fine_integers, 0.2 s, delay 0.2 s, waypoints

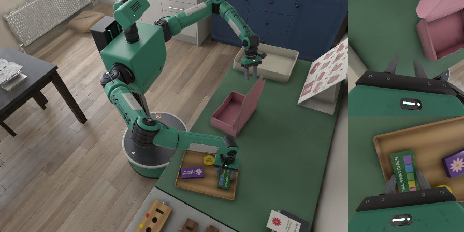R 714 -338 20, 4 -20 -98, -98 -19 0, 56. L 647 279 125, 21 -30 -93, -65 -75 10, 45. Base. Camera 839 -851 1135, -37 52 -77, 88 46 -11
71425,-33763,1962,23170,-19070,2348,5567,64716,27922,12492,27149,-9904,4517,4451,0,0,0

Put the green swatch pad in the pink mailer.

69735,-31844,10992,24231,-17793,2469,5303,64725,27873,12542,27190,-9846,4491,4451,11,8,2
